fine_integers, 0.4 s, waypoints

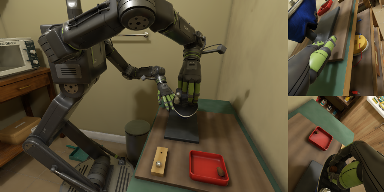R 513 -231 167, 0 0 -100, -23 -97 0, 12, tips 15 33 124, 24 59 126, 6 60 124, -10 40 63, -21 39 57. L 431 39 -4, 5 -15 -99, -30 94 -16, 27, tips 56 -104 74, 26 -138 104, 4 -154 101, -18 -145 97, -40 -123 85. Base. Camera 364 -771 400, -5 92 -38, 100 5 -2
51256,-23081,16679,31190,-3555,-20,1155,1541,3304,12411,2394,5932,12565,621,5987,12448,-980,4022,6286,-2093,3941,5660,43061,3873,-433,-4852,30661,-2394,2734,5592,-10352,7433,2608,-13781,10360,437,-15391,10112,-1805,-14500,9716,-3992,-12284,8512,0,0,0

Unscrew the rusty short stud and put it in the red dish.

51182,-23275,16714,29428,10914,-23,0,1637,4683,11963,2253,5061,12270,619,5513,12239,-977,4019,5894,-2057,4047,5386,42745,4253,-1633,-4883,30990,-1313,1337,5593,-10347,7438,2634,-14328,9698,495,-13083,12047,-1804,-14485,9733,-3998,-12272,8526,-1,0,1
